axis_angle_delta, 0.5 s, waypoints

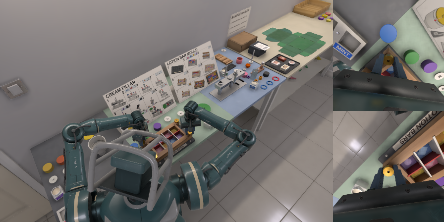R 426 -320 74, 0 0 -100, 7 100 0, 28. L 428 -38 75, -1 1 -100, 87 -50 -1, 26. Base. Camera -265 -69 1056, 67 -12 -73, -22 -97 -5

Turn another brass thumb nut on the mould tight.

right position: 0.0 0.0 0.0; rotation: 0.00 0.00 -1.00 61.0; gripper: 1.9
left position: 0.0 0.0 0.0; rotation: -0.01 0.00 -1.00 61.2; gripper: 1.8
base: 0.0 0.0 0.0
